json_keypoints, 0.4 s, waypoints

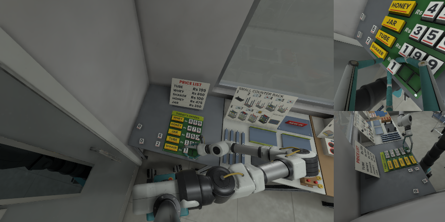R 264 -174 53, 23 60 -77, -27 -72 -64, 44, tips 0 -28 199, 25 14 199, -25 14 200. Base. Camera 40 -19 1154, 45 -5 -89, -12 -99 -1
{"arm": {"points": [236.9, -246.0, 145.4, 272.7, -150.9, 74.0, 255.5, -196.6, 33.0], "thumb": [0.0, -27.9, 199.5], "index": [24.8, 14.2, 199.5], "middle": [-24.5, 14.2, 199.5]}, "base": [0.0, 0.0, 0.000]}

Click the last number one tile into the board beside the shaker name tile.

{"arm": {"points": [238.6, -243.1, 135.9, 271.5, -153.6, 59.0, 258.5, -188.9, 27.8], "thumb": [0.0, -27.7, 199.5], "index": [17.8, 13.2, 198.5], "middle": [-18.7, 13.2, 198.5]}, "base": [0.1, 0.1, 0.000]}
